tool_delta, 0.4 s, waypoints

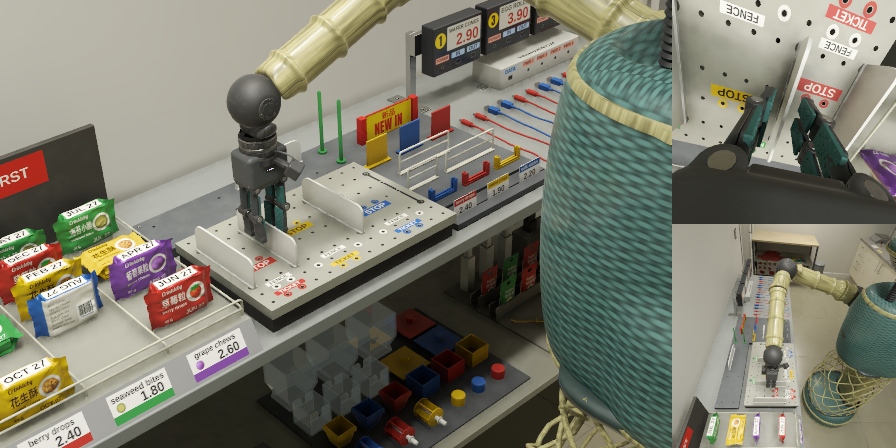R -162 923 1507, 0 100 1, -76 1 -65, 32. Camera 975, -2 52 85, 100 4 0

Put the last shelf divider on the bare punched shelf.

R479483432500500515501
